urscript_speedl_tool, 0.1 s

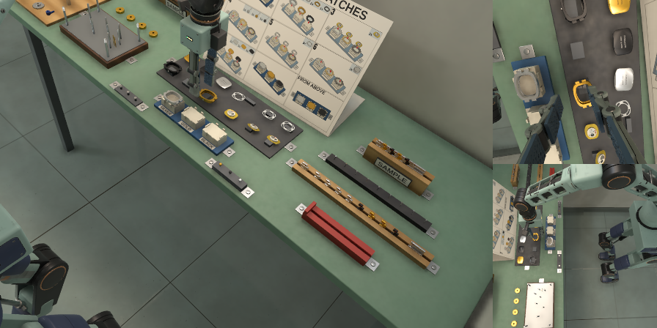R -30 728 823, -1 100 0, 61 0 79, 41. Base. Camera 1616, 8 78 62, 99 -11 0

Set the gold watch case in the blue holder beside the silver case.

speedl(in_tool([-0.013, 0.029, 0.027, 0.03, 0.00, -0.08]), a=5)
rq_move(179)
set_base([0.000, 0.000, 0.00])
